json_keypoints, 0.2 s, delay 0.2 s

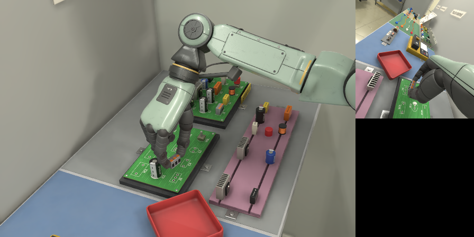R 560 110 82, 0 0 -100, 23 97 0, 12, tips 20 35 148, 20 78 149, 9 54 76, -13 51 67. Base. Camera 217 639 603, 43 -71 -56, -87 -48 -7
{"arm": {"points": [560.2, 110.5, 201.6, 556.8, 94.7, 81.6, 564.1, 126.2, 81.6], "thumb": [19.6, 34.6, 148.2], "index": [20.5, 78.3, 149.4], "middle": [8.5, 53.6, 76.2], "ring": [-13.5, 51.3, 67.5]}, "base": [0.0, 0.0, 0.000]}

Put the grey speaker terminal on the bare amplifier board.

{"arm": {"points": [560.3, 110.0, 179.4, 560.9, 100.4, 59.4, 559.9, 120.3, 59.5], "thumb": [20.5, 45.2, 145.7], "index": [21.8, 67.5, 146.5], "middle": [8.5, 52.9, 76.8], "ring": [-13.4, 50.9, 67.7]}}
